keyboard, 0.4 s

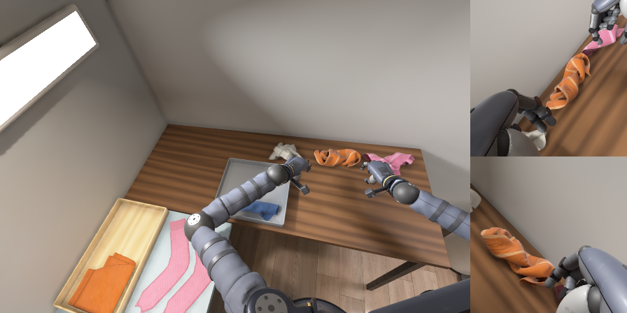R 434 887 544, -5 92 39, -9 -39 92, 21, tips 15 22 124, 16 72 125, 6 44 74, -10 41 66, -21 39 60. L 167 850 541, 18 97 19, -67 26 -70, 45, tips 15 -17 124, 24 -77 125, 6 -77 125, -10 -40 66, -21 -39 59. Base. Camera 972, -11 78 61, 99 14 0

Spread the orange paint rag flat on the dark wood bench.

R> a4 f19 w18 i7 q12 j2 x9 middle 0 0 1 ring 0 -1 0 little 0 0 1 L> x1
